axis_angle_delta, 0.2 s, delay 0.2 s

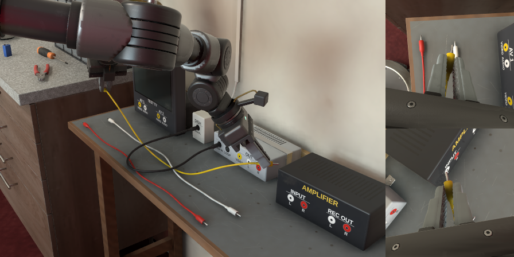R 704 -156 138, 58 -17 -80, -28 -96 0, 10. L 371 382 140, -11 49 -86, 99 14 -5, 10. Camera 368 -1046 656, 17 89 -42, 98 -19 0

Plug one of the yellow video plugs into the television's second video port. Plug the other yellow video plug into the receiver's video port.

right position: -2.3 5.9 4.4; rotation: 0.00 0.02 1.00 16.0; gripper: 0.0
left position: 2.8 -2.4 4.1; rotation: -0.11 0.11 -0.99 29.8; gripper: 0.0
